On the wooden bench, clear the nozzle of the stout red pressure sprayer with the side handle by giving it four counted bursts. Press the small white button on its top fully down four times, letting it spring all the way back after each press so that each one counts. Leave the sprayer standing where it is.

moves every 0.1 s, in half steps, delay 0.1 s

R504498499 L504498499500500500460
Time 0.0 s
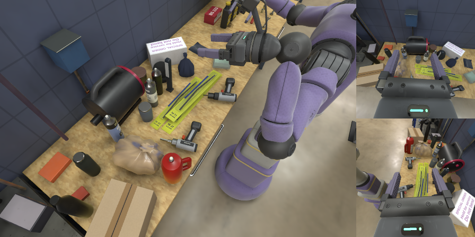C557 R561618445449527418414474545068e632624459 L515579347415526545549511586068e559614296

L503508494500498498460
L500522486501496496460
L495540477499492492460
L493556467499488490460
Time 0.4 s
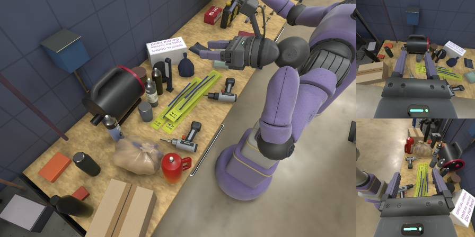C557 R561618445449527418414474545068e632624459 L514584344414529542547510588025e561618297

L492570458500484488500
L490580454498484484500
L489584452498482484500
L489586452498482484500
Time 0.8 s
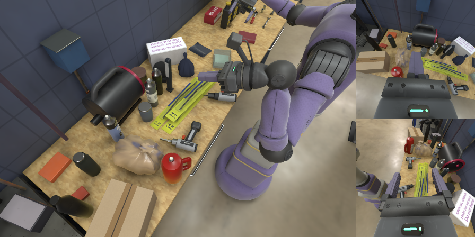C557 R561617445449527418414474545068e632624459 L511601334413538532537506593000e569632301

L489586452498482484500
L488586454499482482500
L486586456499482482500
R502500500 L486586456498482484500
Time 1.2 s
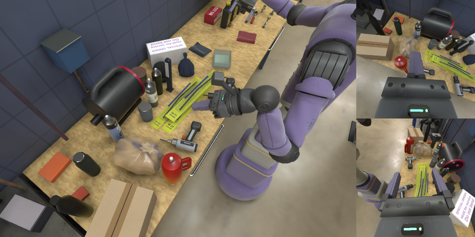C557 R561617445449527418414474545068e632624459 L507620324416550520524502597000e580641304

L488588458500482484500
L488588460500482484500
L485588464498482484500
L482588467498482484500
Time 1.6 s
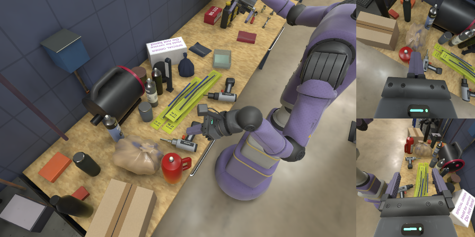C557 R561618445449527418414474545068e632624459 L504640315421560509511500599000e586645307

L484584473500484484500
L484576482500486486500
L486560488499488490500
L489542494499490492500
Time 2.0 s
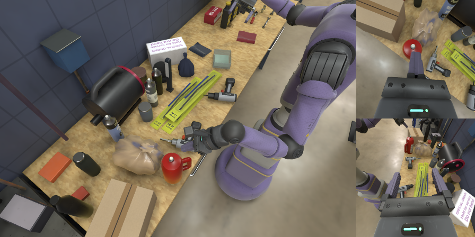C557 R561618445449527418414474545068e632624459 L500657311427568501501500600000e586647310

L494524497
L500508500
hold
hold
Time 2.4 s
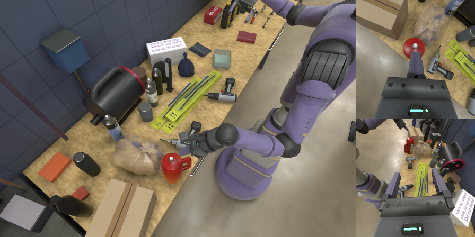C557 R561618445449527418414474545068e632624459 L499661310428570499499500600000e586648311

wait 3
L504496499500498500500
hold
L504498501500500500500
hold
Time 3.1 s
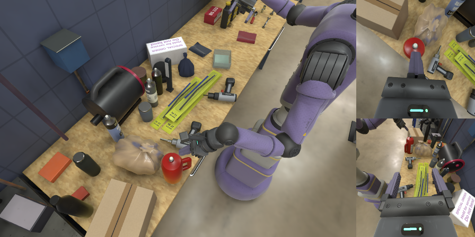C557 R561618445449527418414474545068e632624459 L499661310428570499498500600000e586648311

L502498500
L500498500
L494502499
L486504500
L478508501
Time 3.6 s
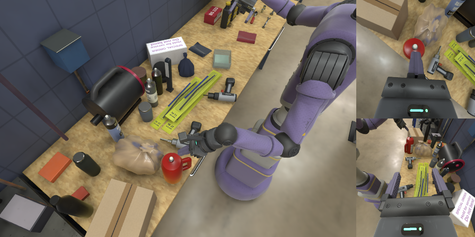C557 R561618445449527418414474545068e632624459 L497661310429570499498500600000e584647311

L472512500
L474516500
L478518501
L486522500
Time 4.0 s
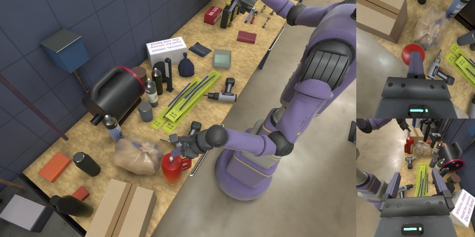C557 R561618445449527418414474545068e632624459 L491665310429570499498500600000e579647312

L492524501
L498526502
L502528500
L502528498
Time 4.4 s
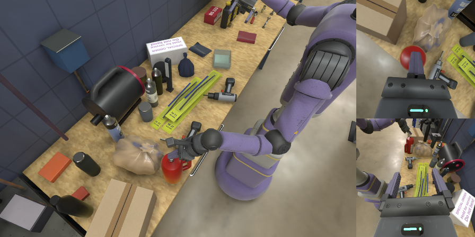C557 R561618445449527418414474545068e632624459 L489671311428569499498500600000e579647314

L502532498
L502538498
L500542498
L499542496
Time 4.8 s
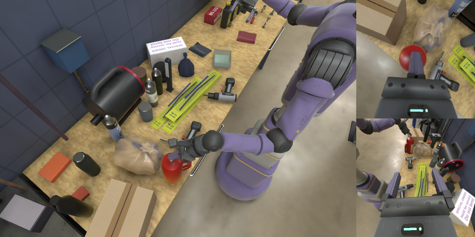C557 R562618446449527418414474545068e631624459 L489672311426567498498500600000e579647314

hold
hold
hold
L500528498
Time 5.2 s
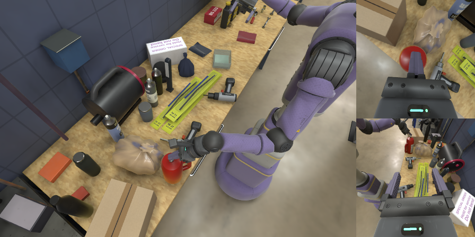C557 R562618445449527418414474545068e631624458 L489672311425566498498500600000e579647314

L502514498
L502500498
L504488499
L506484499
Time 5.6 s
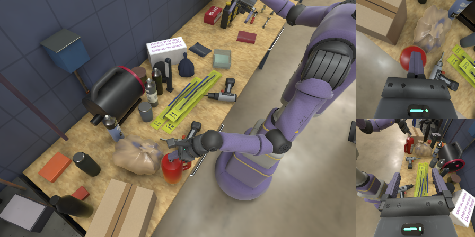C557 R560618445449527418414474545068e631624459 L489671310428569499498500600000e578647313

L506482501
L506498501
L506516499
L502528498
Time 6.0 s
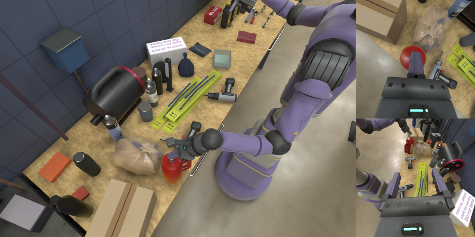C557 R561618445449527418414474545068e632624459 L489671310428570499498500600000e579647313

L500530500
L500538500
L498544498
hold
